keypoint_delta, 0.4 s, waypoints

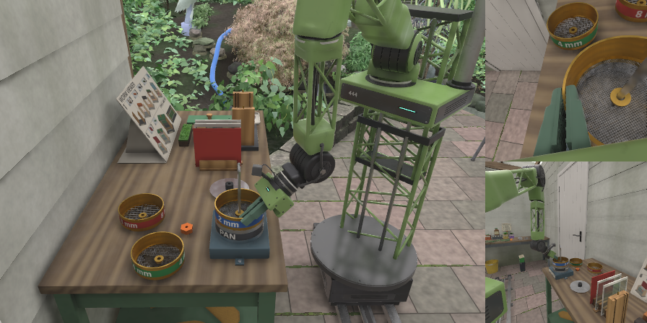R -6 610 741, -73 64 -22, -29 0 96, 4. Base. Camera 1499, 0 50 87, 100 0 0

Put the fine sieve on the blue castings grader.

R500502500506500481494500519 B500499500
